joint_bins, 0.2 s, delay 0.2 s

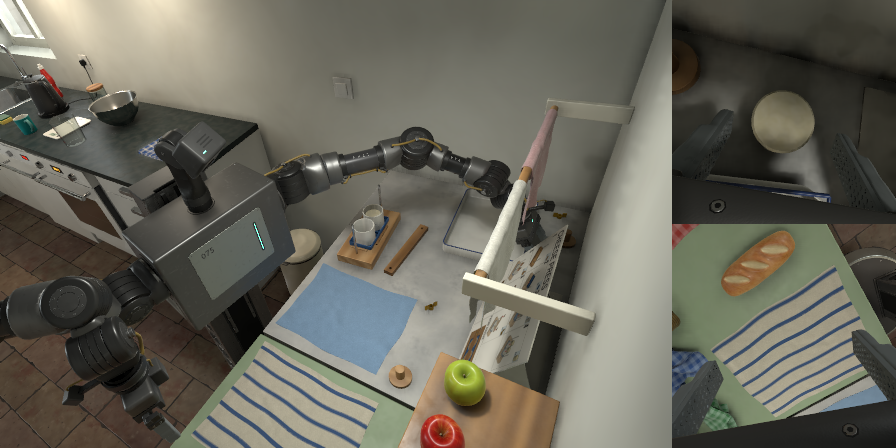R joints 160 46 -129 130 -75 45 85, 360 -331 331, 0 0 -100, -98 19 0, 110. L joints 97 60 -123 54 -34 10 -72, 658 686 66, 56 11 -82, 20 -98 0, 83. Torso joints 672. Base. Camera 896 -282 1026, -58 48 -66, 72 68 -14

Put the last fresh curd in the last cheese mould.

128 128 128 128 128 128 128 255 122 122 128 117 131 134 128 192 128 128 128 128
